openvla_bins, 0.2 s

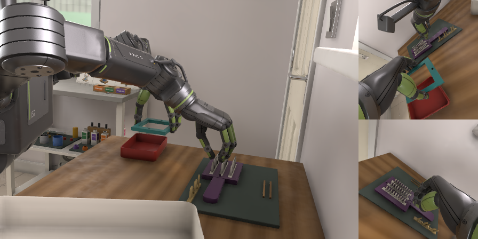R 85 78 803, 11 94 31, 99 -7 -15, 6, tips 15 36 124, 21 58 125, 4 57 125, -12 58 121, -28 60 109. L -64 14 930, -8 97 24, -96 -14 25, 83, tips 15 1 125, 21 -97 126, 4 -97 125, -13 -97 122, -28 -93 107. Base. Camera 1137, 7 -97 -24

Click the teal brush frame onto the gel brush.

110 135 96 129 136 135 17 128 128 128 128 128 128 128 128 128 128 128 128 128 128 128 162 137 118 129 132 127 183 128 128 128 128 128 128 128 128 128 128 128 128 128 128 128 128 128 128
